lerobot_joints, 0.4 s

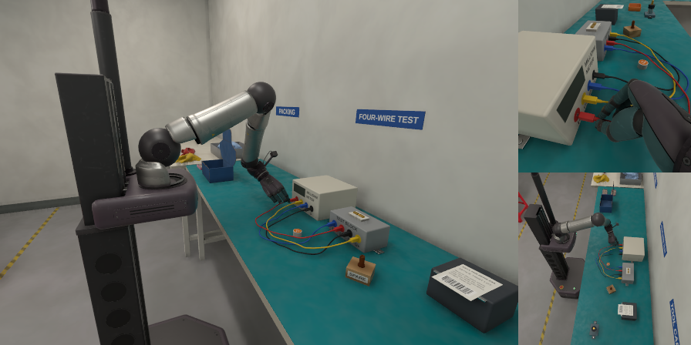R joints 0 66 42 101 82 -83 23, 552 104 40, 59 -6 -80, -9 -100 0, 0, tips 15 39 124, 16 54 126, 7 44 71, -10 40 63, -21 40 57. Torso joints 680. Base. Camera 46 -779 444, 38 89 -27, 92 -39 1
{"j1.pos": -0.1, "j2.pos": 65.6, "j3.pos": 41.5, "j4.pos": 100.7, "j5.pos": 81.7, "j6.pos": -83.4, "j7.pos": 22.8, "grip.pos": 0, "thumb_x.pos": 15.5, "thumb_y.pos": 38.5, "thumb_z.pos": 124.3, "index_x.pos": 16.4, "index_y.pos": 53.6, "index_z.pos": 125.8, "middle_x.pos": 6.6, "middle_y.pos": 43.7, "middle_z.pos": 71.1, "ring_x.pos": -9.8, "ring_y.pos": 40.2, "ring_z.pos": 63.4, "little_x.pos": -21.0, "little_y.pos": 39.6, "little_z.pos": 56.7, "t1.pos": 679.9, "forward.pos": 0.0, "left.pos": 0.0, "turn_left.pos": 0.0}

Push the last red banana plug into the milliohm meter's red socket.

{"j1.pos": -0.4, "j2.pos": 66.1, "j3.pos": 41.4, "j4.pos": 98.4, "j5.pos": 81.8, "j6.pos": -83.2, "j7.pos": 21.1, "grip.pos": 0, "thumb_x.pos": 18.1, "thumb_y.pos": 61.7, "thumb_z.pos": 114.4, "index_x.pos": 21.2, "index_y.pos": 29.9, "index_z.pos": 114.9, "middle_x.pos": 6.6, "middle_y.pos": 43.8, "middle_z.pos": 66.4, "ring_x.pos": -9.8, "ring_y.pos": 40.1, "ring_z.pos": 58.9, "little_x.pos": -21.1, "little_y.pos": 40.6, "little_z.pos": 53.8, "t1.pos": 679.9, "forward.pos": -0.1, "left.pos": 0.0, "turn_left.pos": 0.0}
